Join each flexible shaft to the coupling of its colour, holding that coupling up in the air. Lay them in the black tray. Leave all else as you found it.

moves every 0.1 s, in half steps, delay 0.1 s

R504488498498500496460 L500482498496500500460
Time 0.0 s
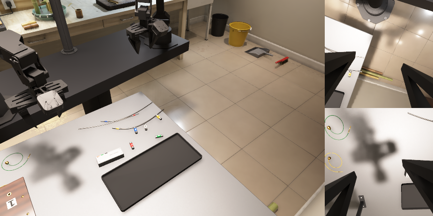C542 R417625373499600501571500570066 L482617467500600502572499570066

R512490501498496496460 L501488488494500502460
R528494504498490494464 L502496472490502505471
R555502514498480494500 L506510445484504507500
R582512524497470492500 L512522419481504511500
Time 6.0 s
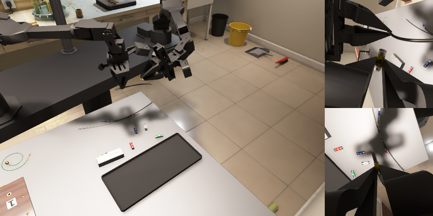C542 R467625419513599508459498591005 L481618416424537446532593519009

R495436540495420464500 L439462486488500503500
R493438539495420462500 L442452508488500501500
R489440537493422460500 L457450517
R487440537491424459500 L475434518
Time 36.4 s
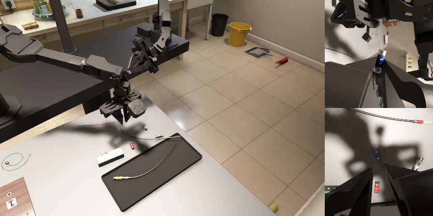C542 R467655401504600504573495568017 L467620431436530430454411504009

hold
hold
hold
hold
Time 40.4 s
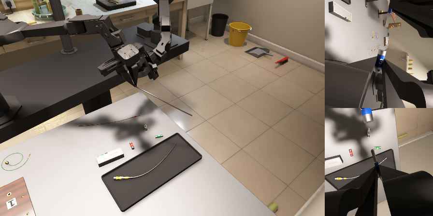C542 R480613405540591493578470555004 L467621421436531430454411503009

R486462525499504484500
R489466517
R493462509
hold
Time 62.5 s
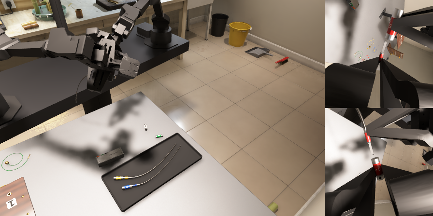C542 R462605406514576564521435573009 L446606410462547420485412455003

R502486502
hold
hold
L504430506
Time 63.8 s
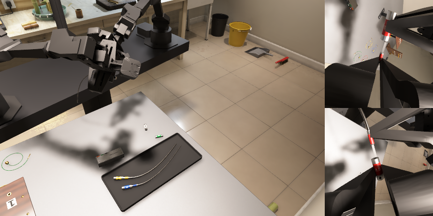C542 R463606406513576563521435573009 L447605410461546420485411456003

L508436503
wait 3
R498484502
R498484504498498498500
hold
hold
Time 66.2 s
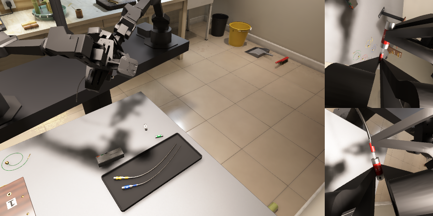C542 R460605407512577563521436574009 L447605410460545420487411456004

R495466508497496492500 L579468476492486501500
R498466506497498492500 L547470485492492501500
R500468502497500490500 L520472495494496500500
R502470502 L506474498494500500500
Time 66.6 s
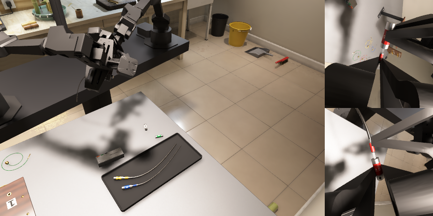C542 R460605407512577563521436574009 L447605410461545420487411457004

L498474502
L496474502
hold
L504474500
L510474497496498502500
L512474497
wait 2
R496470502497500492500 L512472495
R492468505495502492500 L512470495496496502500
L522468492496494502500
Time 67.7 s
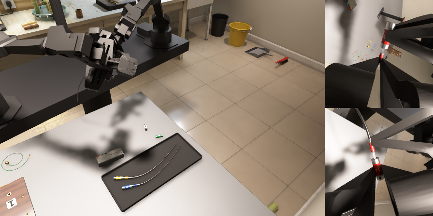C542 R461605406513577562521436574009 L447605410461545420486411456004

R490466507495500492500 L533466488494492500500
R490464507 L547466483492490501500
R489464509498496494500 L563468477492488501500
R487464511 L582466474492486501500
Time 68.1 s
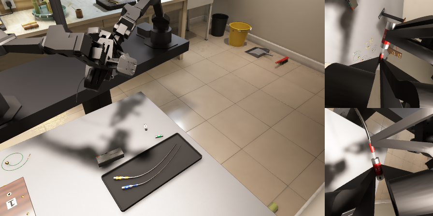C542 R460605407514578562522437574009 L447605410461546420487411455004

R485462515498494496500 L604466468492482501500
R485462517 L624464465492480501500
R483462519498492496500 L642464462492476501500
L642464464
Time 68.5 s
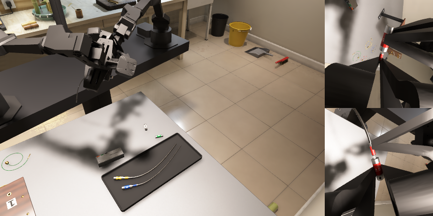C542 R460605406512578562523437575009 L448605409462546420487411455004

L636464464
R491462515497496492500 L608464470492482499500
R493462513 L575466479492488499500
R497464508497500490500 L541466487492494501500
R500464504497500488500 L510468497494498500500
R500464502497502488500 L496468502494500500500
L486468505494502502500
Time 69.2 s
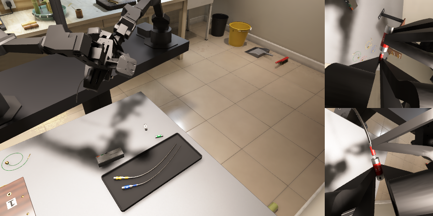C542 R460605406513578561522437575009 L448605409462546420487411455004

R498464502 L482468505
hold
R496464504 L490466505494502502500
L496466502494500502500
L498466502
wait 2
L498466502494500502515
hold
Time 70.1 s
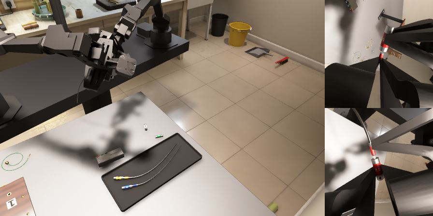C542 R460605406514578561522437575009 L448605409462546420487411455004

hold
hold
L499456508492500503500
L497436520490500503500
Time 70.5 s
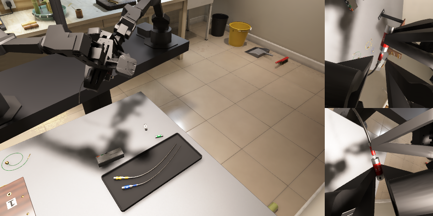C542 R460605406514578561522437575009 L448605409462546420487411455019

L499416538
L502394560
R500472498498504494500 L510390578
R509484487496514498500 L521404591
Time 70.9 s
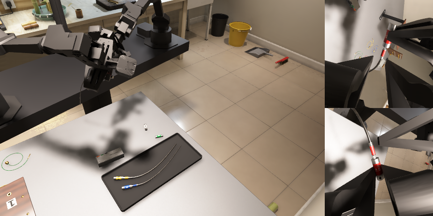C542 R460605406514578561522437575009 L448603413462547420487412455019

R522494470492530505500 L533420596
R537498453489548511500 L545432595492498505500
R548502436489564515500 L550442589
R553504426489576515500 L550452577
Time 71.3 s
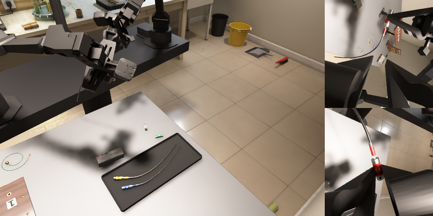C542 R463606403518580557536441572009 L452597427461546420485411456019

R554502420489580513500 L540456561
R554502418491582511500 L529460546
R552502416492584507500 L518460531494498502500
R550502412494584504500 L511460519
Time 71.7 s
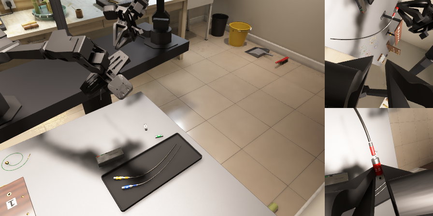C542 R471610392530586542571451550009 L458596437462546420486411456019

R548502410494584500500
R546500409496584496500 L507462510492498503500
R545498407497584492500 L505462508
R545496403499584488500
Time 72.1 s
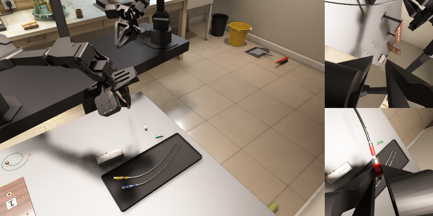C542 R478614378541588523589456510009 L459596438462546420486412455019

R541500399501584484500
R537504395503584482500
R533506395504582478500
R531514398506580475500
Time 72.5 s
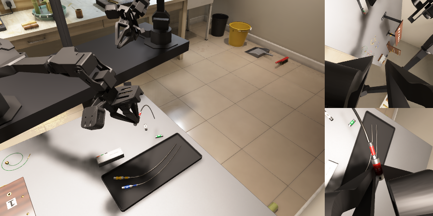C542 R485616363552586501581452466009 L459596438462546420486412455019

R529522404506574475500
R528534416507564479500
R517554435505544488500
R505566456504524498500
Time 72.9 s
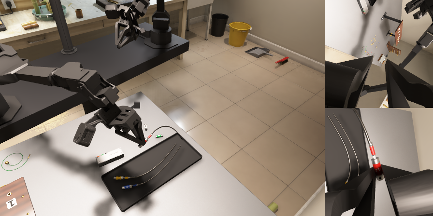C542 R489623348557580482552448432009 L459596438462546420486412455019

R489558465
R471544466500504500500
R461532461498502494500
R457512457495502490500
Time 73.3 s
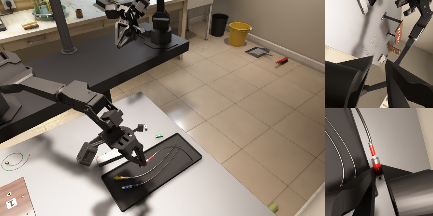C542 R488639342553582479546451426009 L459596438462546420486412455019

R459514459495504488500
R464546467498504494500
R472562476
R481552481
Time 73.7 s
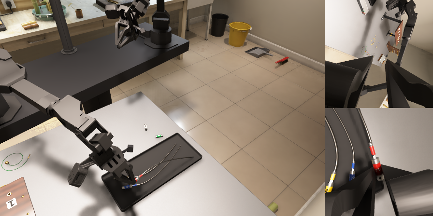C542 R480652336552582478545452425009 L459596438462546420487412455019

R487542485498502496500
R491536489
R497524492
R502512494
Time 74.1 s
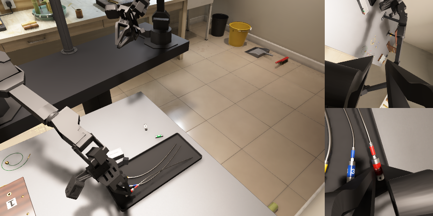C542 R477662334552582478544451425009 L459596438462546420487412455019

R502502494
hold
R502490494
hold
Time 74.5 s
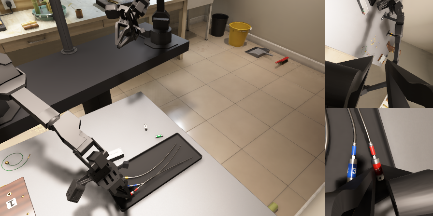C542 R477665334552582478544451425009 L459596438462546420487411455019

hold
R504486494498500496510
R504486494498500496507
R502488496498500498500
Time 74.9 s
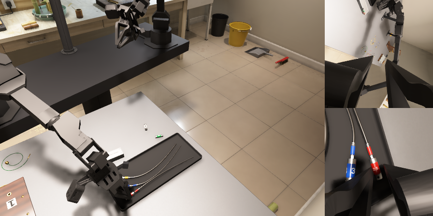C542 R477665333553582477544451425018 L459596438462546420487411455019

hold
R502470498498500498500
R502440496496500494500
R498408498
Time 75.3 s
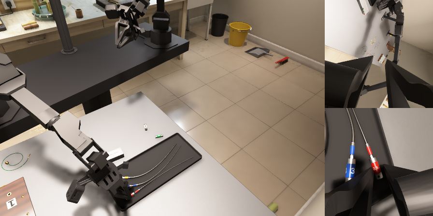C542 R477665333553582477544451425015 L459596438462546420487411455019

R490378503
R489352511
R486346523
R481348539495498492524
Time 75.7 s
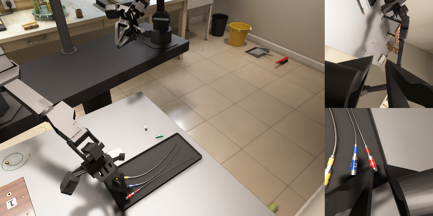C542 R474655335552582477544451425016 L459596438462546420487411455019

R476352556
R471354568
R463356575
R458362579498498494500
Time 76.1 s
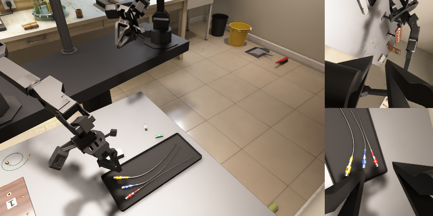C542 R470638343552582478544451425040 L459596438462546420487411455019

R454370582
R453386576
R454402563
R461420549
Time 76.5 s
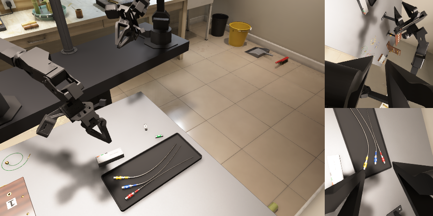C542 R463623356553582478545452425040 L459596438462546420487411455019

R470436530
R481448517
hold
R494464506
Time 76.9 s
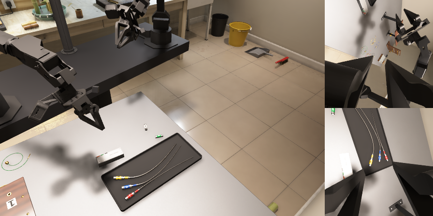C542 R459618361553582478545451425040 L459596438462546420487411455019

hold
hold
hold
hold
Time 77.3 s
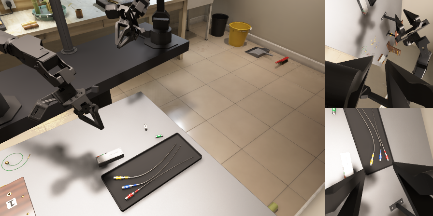C542 R458618361552583478545452425040 L459596439462546420487411455019

hold
hold
hold
hold
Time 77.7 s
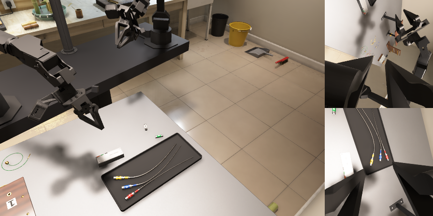C542 R458618361552583478545452425040 L459596439462546420487411455019

hold
hold
hold
hold
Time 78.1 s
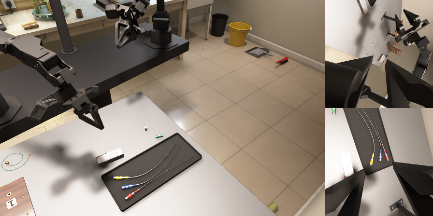C542 R458618361552583478545452425040 L459596439462546420487411455019

done
